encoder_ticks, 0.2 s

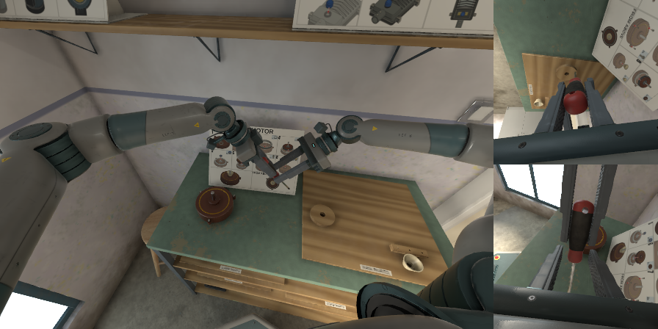R joints 81 74 -96 115 -53 43 -63, 520 -251 1114, 13 77 -62, 99 -17 0, 47. L joints 87 7 -89 95 -86 57 -14, 523 -227 1141, -9 -56 -82, 98 -17 1, 33. Torso joints 861. Base. Camera 134 -27 1589, 68 -21 -70, -29 -96 0
2973,2895,958,3360,1443,2539,1335,47,3034,2122,1037,3125,1073,2696,1885,33,861,0,0,2048

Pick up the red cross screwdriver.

2972,2895,958,3360,1444,2539,1335,60,3034,2122,1038,3125,1074,2696,1884,23,861,0,0,2048
